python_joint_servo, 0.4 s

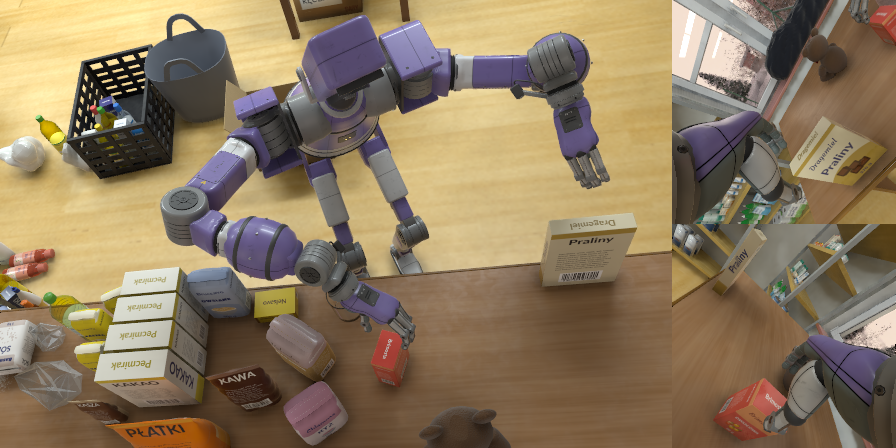R joints 152 46 -115 103 -95 37 -172, 614 -113 164, 29 -6 -96, 61 78 14, 73, tips 15 3 125, 21 91 126, 4 91 125, -12 92 122. L joints 110 64 -28 110 67 -97 -5, 534 360 322, 29 35 -89, -89 44 -12, 59, tips 15 -10 125, 21 -84 125, 4 -83 125, -13 -84 121. Torso joints 279. Camera 1094 -155 1303, -56 2 -83, 33 92 -20
right.servo_j([2.647, 0.807, -2.009, 1.806, -1.651, 0.642, -3.006])
right.gripper.move(0.073)
right.move_thumb(0.015, 0.003, 0.125)
right.move_index(0.021, 0.091, 0.126)
right.move_middle(0.004, 0.091, 0.125)
right.move_ring(-0.012, 0.092, 0.122)
left.servo_j([1.928, 1.125, -0.486, 1.913, 1.168, -1.699, -0.079])
left.gripper.move(0.059)
left.move_thumb(0.015, -0.010, 0.125)
left.move_index(0.021, -0.084, 0.125)
left.move_middle(0.004, -0.083, 0.125)
left.move_ring(-0.013, -0.084, 0.121)
torso.move(0.279)

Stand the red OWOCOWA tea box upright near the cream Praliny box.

right.servo_j([2.569, 0.808, -2.025, 1.781, -1.712, 0.579, -3.013])
right.gripper.move(0.074)
right.move_thumb(0.015, 0.002, 0.125)
